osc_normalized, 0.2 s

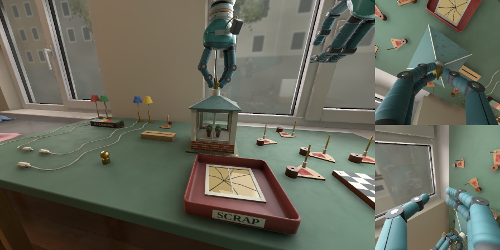R 581 -261 277, 82 -4 -58, -57 9 -82, 32, tips 0 -25 145, 12 24 146, -12 24 147. L 608 -25 201, 1 0 -100, -37 93 -1, 11, tips 0 18 145, 12 -10 147, -12 -10 147. Base. Head 7 17. Camera 188 11 197, 95 11 -30, 12 -99 0

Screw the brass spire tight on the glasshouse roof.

[0.000, 0.000, 0.000, 0.000, 0.000, 0.000, 0.49, 0.000, 0.000, 0.000, 0.000, 0.000, 0.000, 0.000, 0.000, 0.000, 0.000, 0.003, 0.000, 0.006, 0.001, -0.671, 1.00, 0.000, -0.060, -0.020, 0.000, 0.028, -0.013, 0.000, 0.035, -0.016, 0.000, 0.000, 0.000, 0.000, 0.000]
